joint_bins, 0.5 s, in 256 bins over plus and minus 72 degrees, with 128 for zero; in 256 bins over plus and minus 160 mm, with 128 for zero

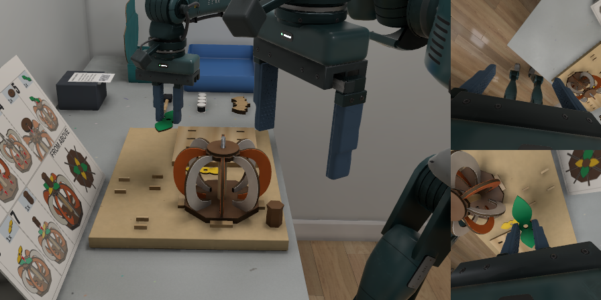R joints 67 74 -67 101 -96 92 -21, 429 -410 161, 1 0 -100, 72 -69 1, 24. L joints 111 22 -94 76 -72 99 -125, 512 93 338, 0 0 -100, 0 -100 0, 110. Torso joints 417. Base. Camera 820 475 563, -45 -77 -44, -87 50 2

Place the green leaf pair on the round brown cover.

137 117 125 156 132 137 176 0 128 128 128 128 128 128 128 255 127 128 128 128
